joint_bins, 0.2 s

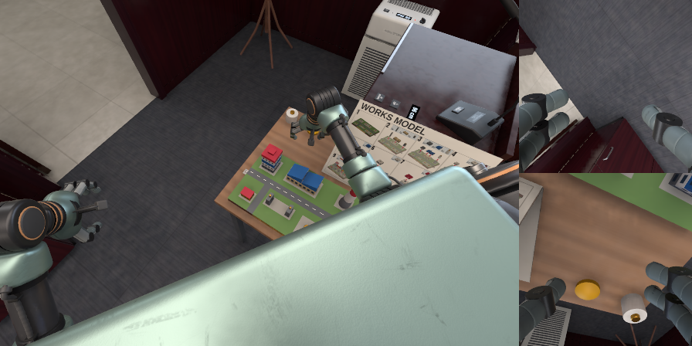R joints 10 19 89 12 -85 -61, 524 -385 136, 23 -12 -97, 50 87 1, 71, tips 0 -45 145, 12 44 147, -12 43 146. L joints -6 16 139 14 -105 3, 428 264 305, 45 0 -89, -88 16 -45, 66, tips 0 42 145, 12 -41 147, -12 -41 147. Torso joints 888. Base. Camera 114 -27 830, 43 -18 -89, -38 -92 0

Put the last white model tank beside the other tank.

129 128 126 129 129 128 145 128 128 128 128 128 128 128 128 128 129 125 127 125 127 125 134 128 128 128 128 128 128 128 128 128 128 162 102 135
